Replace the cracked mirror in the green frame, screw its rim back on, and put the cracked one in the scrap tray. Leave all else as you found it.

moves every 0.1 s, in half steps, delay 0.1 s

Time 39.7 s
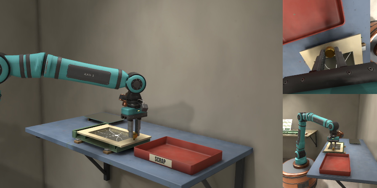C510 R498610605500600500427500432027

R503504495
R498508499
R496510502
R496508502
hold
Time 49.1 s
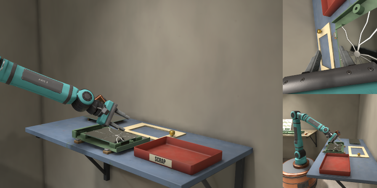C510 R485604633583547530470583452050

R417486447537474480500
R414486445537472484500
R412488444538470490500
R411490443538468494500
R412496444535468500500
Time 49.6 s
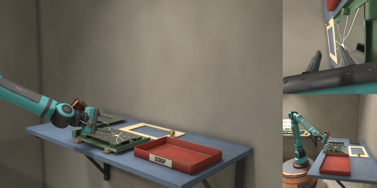C510 R468601622580524555489596473050

R418506450530468504500
R441526463523476504500
R465544480514484504500
R488552493
R500548500
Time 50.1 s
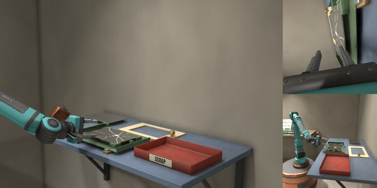C510 R454607614567514573491599490050

R506530506
R511514513
R517502519500500500500
R521498524
R524498526
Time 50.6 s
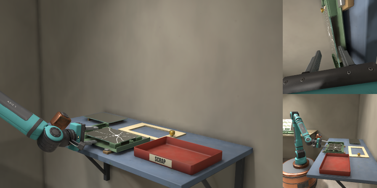C510 R457611617567514573491599490050

R523498528
R521496524
R517496519
R509498512
hold
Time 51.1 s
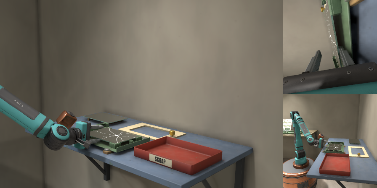C510 R461611621567514573491599490050

hold
hold
R498496499500500500460
R498496499500500500460
R498496499500500500460
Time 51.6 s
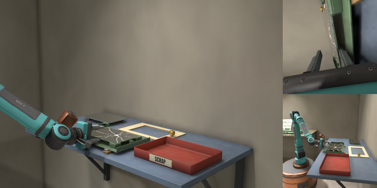C510 R462611622567514573491599490025

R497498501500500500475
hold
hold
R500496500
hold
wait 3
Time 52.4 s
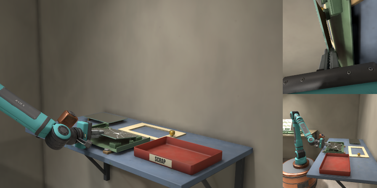C510 R462611621567515573490599489004

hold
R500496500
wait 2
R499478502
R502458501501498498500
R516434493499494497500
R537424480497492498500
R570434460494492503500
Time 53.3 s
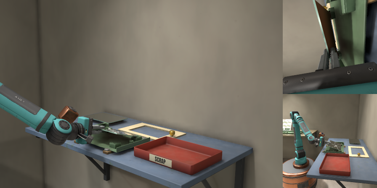C510 R464603621565515574491599488010

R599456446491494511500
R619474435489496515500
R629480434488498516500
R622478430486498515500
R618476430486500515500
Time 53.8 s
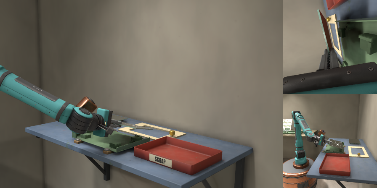C510 R487597608560528575481596479004

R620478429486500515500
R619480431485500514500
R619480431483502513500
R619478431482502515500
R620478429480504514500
